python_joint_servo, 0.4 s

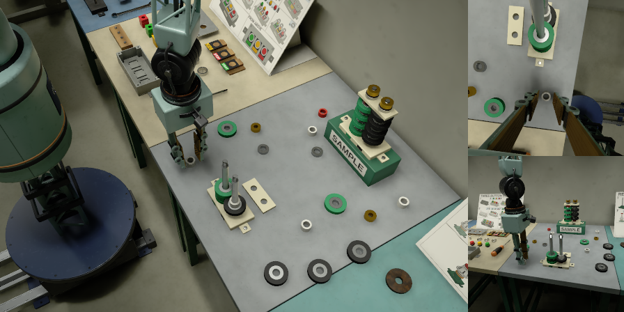R joints 45 49 138 0 -6 -134, 395 -358 40, 0 0 -100, -100 0 0, 40. Torso joints 227. Camera 159 -1014 970, 29 52 -81, 87 -49 0
arm.servo_j([0.777, 0.848, 2.402, -0.007, -0.109, -2.341])
arm.gripper.move(0.040)
torso.move(0.227)

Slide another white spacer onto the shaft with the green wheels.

arm.servo_j([0.779, 0.875, 2.397, -0.007, -0.133, -2.344])
